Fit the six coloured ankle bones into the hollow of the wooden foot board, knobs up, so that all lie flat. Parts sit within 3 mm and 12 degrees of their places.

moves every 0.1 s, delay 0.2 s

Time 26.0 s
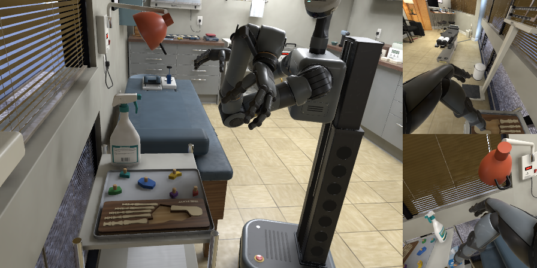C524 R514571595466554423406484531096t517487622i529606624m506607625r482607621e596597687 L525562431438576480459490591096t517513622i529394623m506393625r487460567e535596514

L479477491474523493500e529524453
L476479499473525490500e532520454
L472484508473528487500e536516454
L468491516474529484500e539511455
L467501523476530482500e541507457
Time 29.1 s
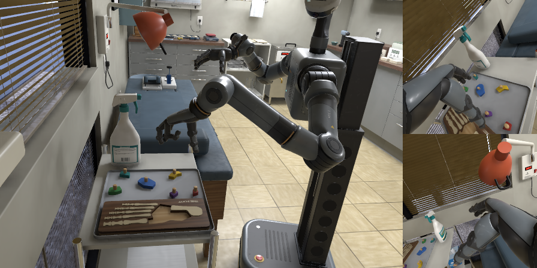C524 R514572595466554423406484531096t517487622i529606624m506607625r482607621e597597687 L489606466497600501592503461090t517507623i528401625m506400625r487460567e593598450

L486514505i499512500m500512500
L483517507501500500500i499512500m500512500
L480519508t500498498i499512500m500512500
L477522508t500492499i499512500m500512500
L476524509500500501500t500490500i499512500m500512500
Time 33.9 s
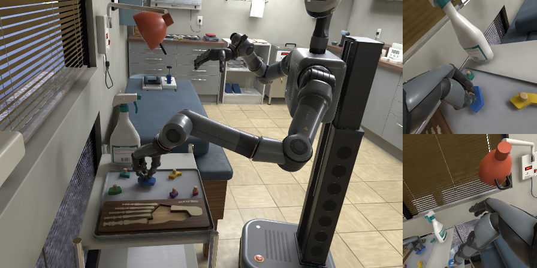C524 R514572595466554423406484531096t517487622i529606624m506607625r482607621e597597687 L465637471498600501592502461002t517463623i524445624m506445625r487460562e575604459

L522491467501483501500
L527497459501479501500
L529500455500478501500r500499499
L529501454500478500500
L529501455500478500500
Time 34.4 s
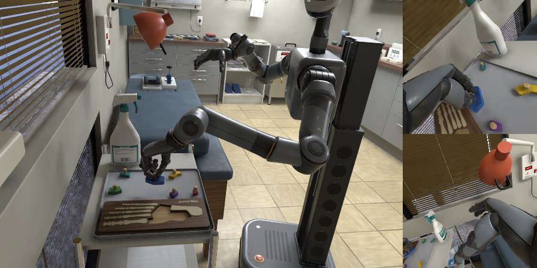C524 R514572595466554423406484531096t517487622i529606624m506607625r482607621e597597687 L474629458496600501599504485002t517463623i524445625m506445625r487460558e587603454

L528501456499478501500r500499499
L524504463499481500500
L519507472499485500500
L511512483500491500500
L505515491500496500500
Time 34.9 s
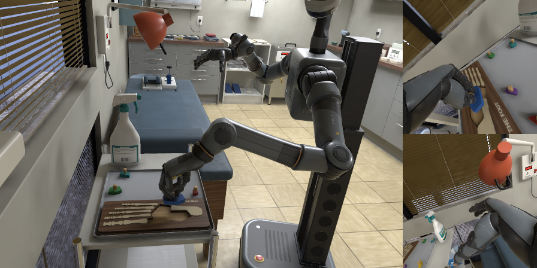C524 R514571595466554423406484531096t517487622i529606624m506607625r482607621e597597687 L490630435495600498597506525002t517463623i524445625m506445625r487458557e603606454

L502514497
L501510499
L500505500
hold
hold
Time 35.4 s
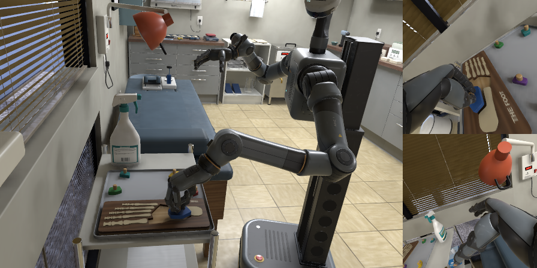C524 R514572595466554423406484531096t517487622i529606624m506607625r482607621e597597687 L494636430494600497594506533002t517463623i524445625m506445625r487458557e606608455

hold
L500500501500501499500
L499500502501503499500
L499501502501504499500
L499501501
L499500500500501500500
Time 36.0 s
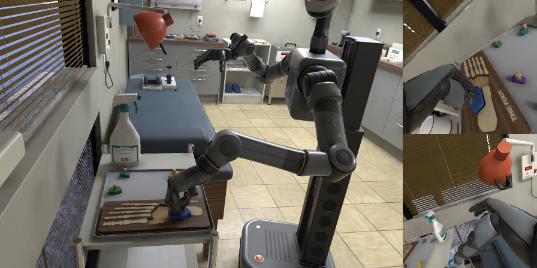C524 R514572595466554423406484531096t517487622i529606624m506607625r482607621e597597687 L493637430495600498595505531002t517463623i524445625m506445625r487458557e606608455

hold
L500501500
L501504500
L501504500
L502503500
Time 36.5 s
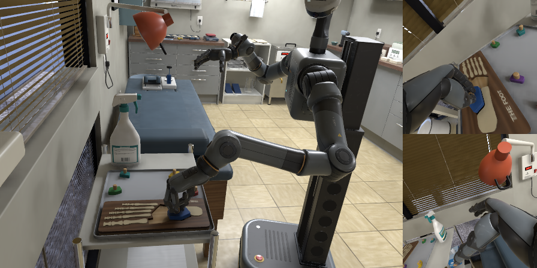C524 R514572595466554423406484531096t517487622i529606624m506607625r482607621e597597687 L493638431496600498596505529002t517463623i524445625m506445625r487458557e605608455

hold
L501502500
L500502500
L500503500
hold
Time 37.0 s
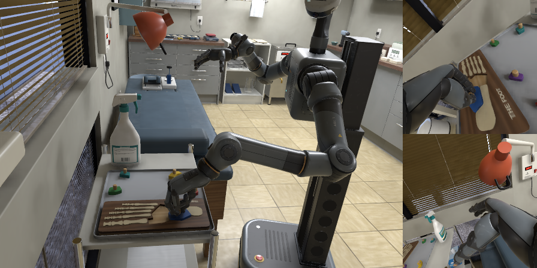C524 R514572595466554423406484531096t517487622i529606624m506607625r482607621e597597687 L494639431496600499596505529002t517463623i524445625m506445625r487458557e606608455

hold
Lt500491497i500505498m500505498r500499500
Lt500497499i500502499m500502499
Lt500501500i500499500m500499500r500501500
Lt500501500i500499500r500501500
Lt500502500i500498500m500498500
Lt500502500i500498500m500497500
Lt500504500i500496500m500495500
Lt500505500i500496500
hold
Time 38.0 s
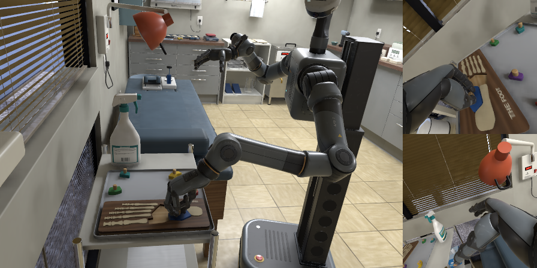C524 R514572595466554423406484531096t517487622i529606624m506607625r482607621e597597687 L494640431496600498596505529006t517465623i524442625m506443625r487458557e606609456

Lt500504500i500499500m500499500
L500500500m500501500
L500496500m500501500
L500491501
L502485504500497500500t500499501i500499500m500499500r500501503
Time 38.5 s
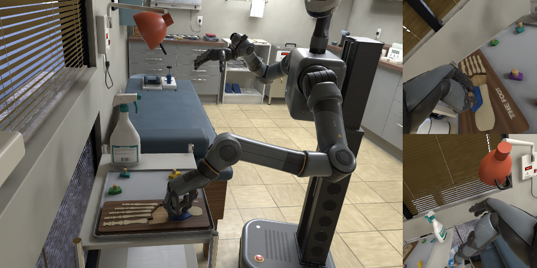C524 R514572595466554423406484531096t517487622i529606624m506607625r482607621e597597687 L494640431496600499596504529014t517469623i525438625m506439625r487458557e606609456

L505481510500493500500t500498501r500501505
L508485522500487499500t500498500r500502506
L512492533500481499500r500501506
L515497542501474498500i500501500r500500505
L518500548501470498500e494515512
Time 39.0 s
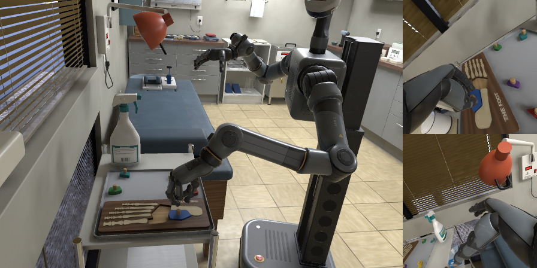C524 R514571595466554423406484531096t517487622i529606624m506607625r482607621e596597687 L496633436496600498592504539014t517469624i525438625m506438625r487460561e607609456

L516504546500472499500e490513512
L514507539500476499500r500500501e486513513
L510508528501483498500e487511511
L506508518501489498500e491507508
L503505509500495499500
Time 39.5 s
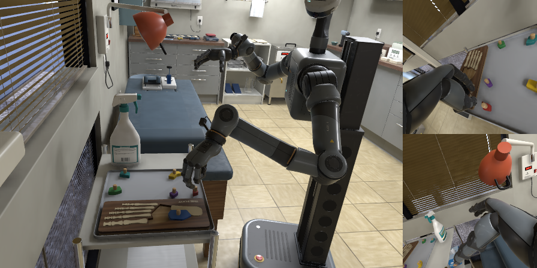C524 R514572595466554423406484531096t517487622i529606624m506607625r482607621e596597687 L503633459498600496562504578013t517468623i525439625m506438625r487460566e604617463

hold
L500500500
hold
Lt500503501i500497500m500497500
L500502499t500504501i500495500m500496500
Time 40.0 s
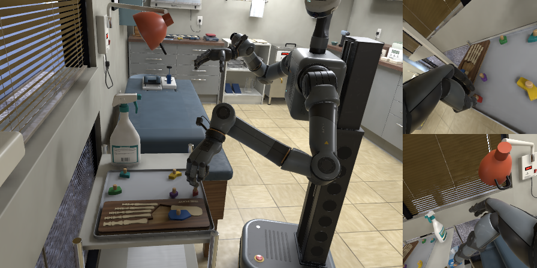C524 R514572595466554423406484531096t517487622i529606624m506607625r482607621e597597687 L505635463500600496554504584013t517468623i525439625m506438625r487460567e602619465

L500504499t500504500
L500507499
L499509499
L499509499
L500508500
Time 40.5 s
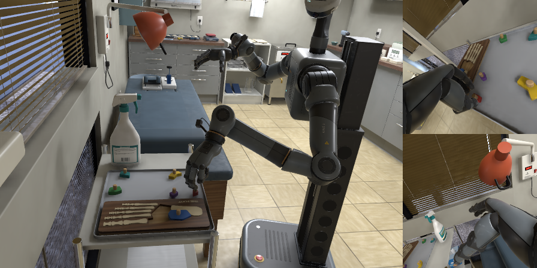C524 R514572595466554423406484531096t517487622i529606624m506607625r482607621e597597687 L505637463500600496554504584022t517472623i525434625m506434625r487460567e602619465

L501506500
L500503500
hold
hold
hold
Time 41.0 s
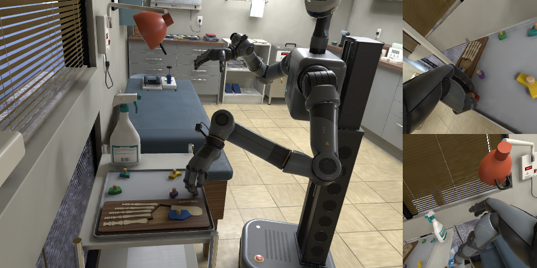C524 R514571595466554423406484531096t517487622i529606624m506607625r482607621e596597687 L505641463500600496554504584022t517472623i525434625m506434625r487460567e603619465

Lt500495500i499506500m500506500
hold
Lt500495500i499506500m500506500
Lt500496500i499506499m500506499
Lt500496500i499506499m500506499
Lt500496500i499505500m500506500
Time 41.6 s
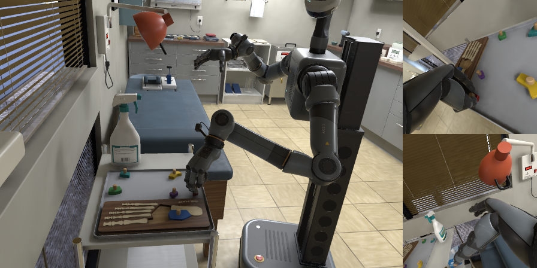C524 R514572595466554423406484531096t517487622i529606624m506607625r482607621e597597687 L505641463500600496554504584011t517468623i525440625m506441625r487460567e603619465

Lt500498500i500504500m500505500
Lt500498499i500500499m500500499
Lt501492498i500502499m500502498r500500498
Lt502487496i500504498m500504497r500500497
L501498500
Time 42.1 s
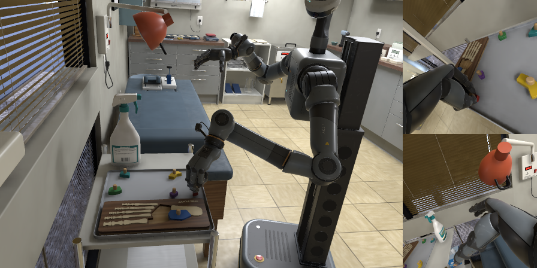C524 R514572595466554423406484531096t517487622i529606624m506607625r482607621e597597687 L505641463500600496554504584005t516466624i524445624m506445625r487460567e603619465

L501494500t501488496i499507497m500507497r500500497
L500488500r500500497
L499481499500501500500
L497479496500506500500r500500497
L494480491499514501500
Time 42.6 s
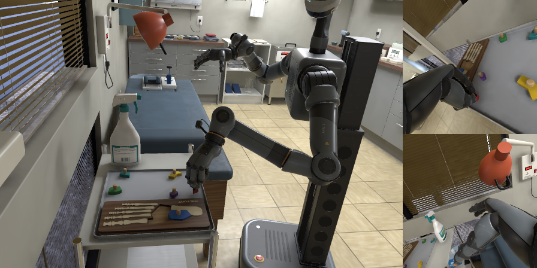C524 R514572595466554423406484531096t517487622i529606624m506607625r482607621e596597687 L505638463500600496554504584002t517463623i524444624m506446624r487460562e603619465

L490486486499522501500
L486493480500530501500r500499498
L482498476500536502500e514483484
L480499474500539502500
L480500473500540502500r500499498
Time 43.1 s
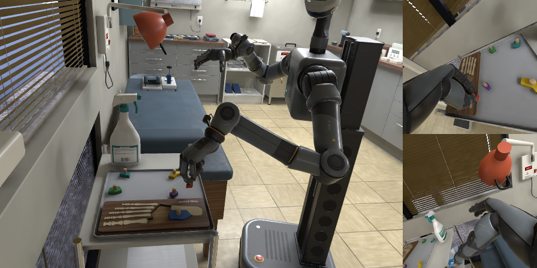C524 R514572595466554423406484531096t517487622i529606624m506607625r482607621e597597687 L499630456498600497582503557002t517463623i524444624m506446624r487459559e605614460

L480500473500540502500
L480501473500540502500
L478500473500541502500e466479491
L478500474500540501500e454481497
L479501476500537501500e445480503
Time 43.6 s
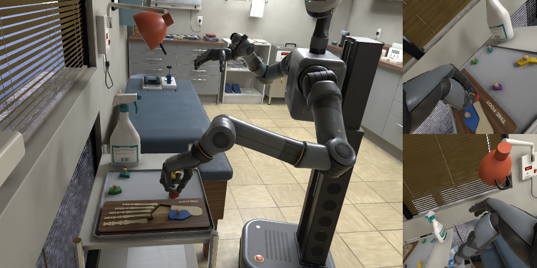C524 R514571595466554423406484531096t517487622i529606624m506607625r482607621e596597687 L489630441496600500599504484002t517463623i524444624m506446624r487458556e602602451

L481502479500533501500
L484504484500527501500
L490508489499519501500
L495513494499511501500
L498515497499504500500
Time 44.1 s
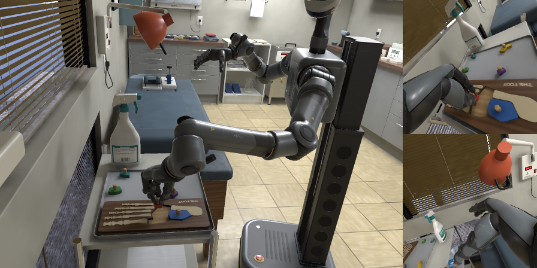C524 R513572595466554423406484531096t517487622i529606624m506607625r482607621e597597687 L480631430497600505574506433002t517463623i524444624m506446624r487458556e573591453

L500512498
L500507499
hold
hold
hold
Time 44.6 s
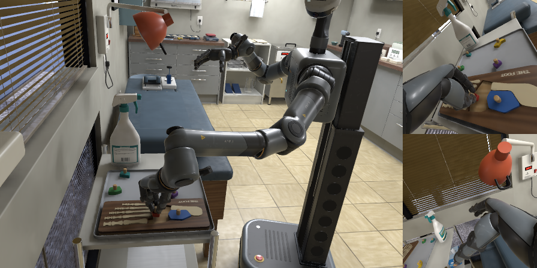C524 R514572595466554423406484531096t517487622i529606624m506607625r482607621e597597687 L479637428497600505567506426002t517463623i524444624m506446624r487458556e566589456

L501500501499499499500
L502500501499498498500
L501501501499498498500
L501501500499498499500
L501500500
L500498500
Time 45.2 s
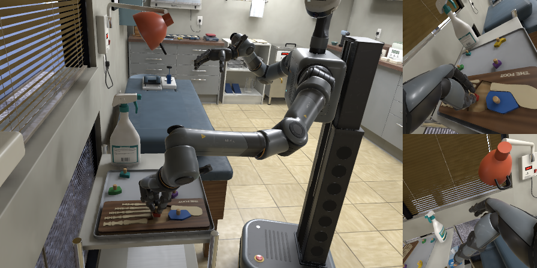C524 R514571595466554423406484531096t517487622i529606624m506607625r482607621e597597687 L479637429499600503568503427002t517463623i524444624m506446624r487458556e567590456

L500499500
L500502500
L499503500
L498502500
L499502500
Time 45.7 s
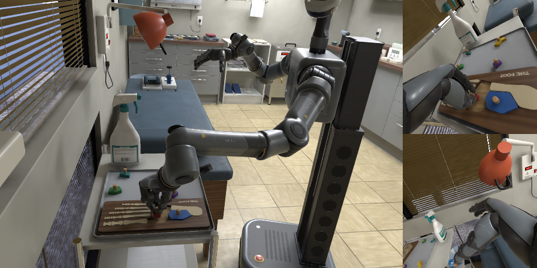C524 R514572595466554423406484531096t517487622i529606624m506607625r482607621e597597687 L480637429499600503569503428002t517463623i524444624m506446624r487458556e568590456

L500502500
L501503500
L500503500500499500500
hold
hold
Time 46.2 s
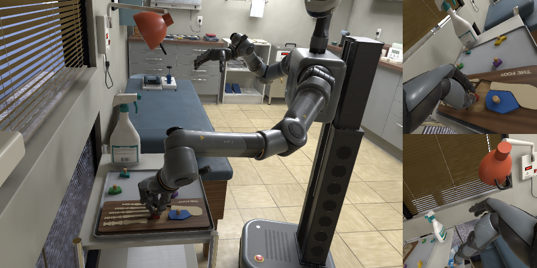C524 R514572595466554423406484531096t517487622i529606624m506607625r482607621e597597687 L479639429499600503569503428002t517463623i524444624m506446624r487458556e567590456

Lt500492497i500505498m500504498r500499500
Lt500497499i500502499m500501499
Lt500501500i500499500m500499500r500501500
Lt500501500m500499500r500501500
Lt500502500i500498500m500498500
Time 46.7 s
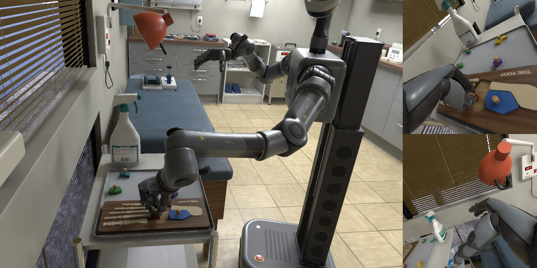C524 R514572595466554423406484531096t517487622i529606624m506607625r482607621e597597687 L479639429499600503570503428002t517463623i524444624m506446624r486458556e567590456

Lt500502500i500498500m500497500
Lt500503500i500497500m500497500
Lt500502500m500497500
Lt500501500m500497500r500501503
L500496500i500499500m500497500r500501505
L500492500i500499500r500501508
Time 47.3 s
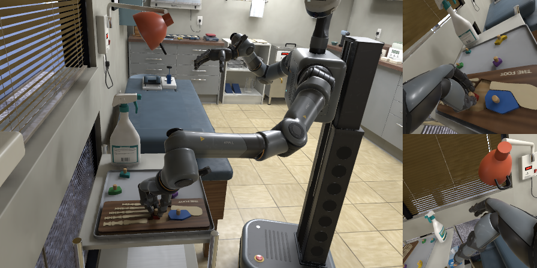C524 R514572595466554423406484531096t517487622i529606624m506607625r482607621e597597687 L479639428499600503570503428010t517468623i525440624m506442624r487458556e567590456

L499487502500499500500
L496485504500496500500r500500505
L489487510500490500500
L482492516500484500500
L475497524500477500500r500500501
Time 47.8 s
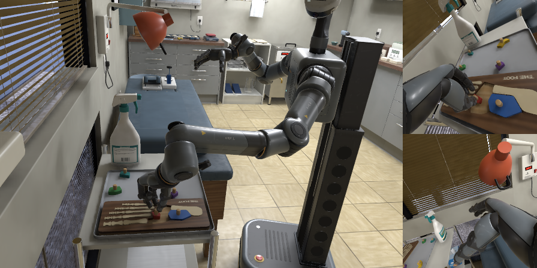C524 R514572595466554423406484531096t517487622i529606624m506607625r482607621e597597687 L478634429499600503572503430012t517468623i525439624m506439624r487460565e568590455

L469499529500472500500
L466499532500469501500
L464499534500468501500
L464500534500469500500
L463501534500470500500
